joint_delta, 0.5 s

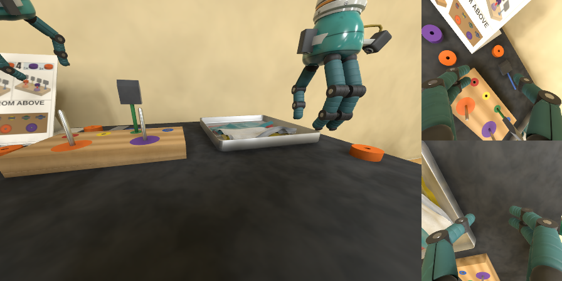R joints 98 70 -59 115 96 -95 -112, 457 -188 111, 1 1 -100, -100 0 -1, 61, tips 0 -39 146, 12 39 147, -12 39 147. L joints 67 68 -5 107 -126 113 4, 565 404 212, 49 22 -85, 82 -44 36, 76, tips 0 48 146, 12 -46 147, -12 -46 147. Torso joints 408. Base. Head 0 20. Camera 192 0 158, 94 0 -34, 0 -100 0

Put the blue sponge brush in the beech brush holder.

R499501500500500500499500t500500500i500500500m500500500 L501500499501500501501501t500500500i500500500m500500500 B496557475
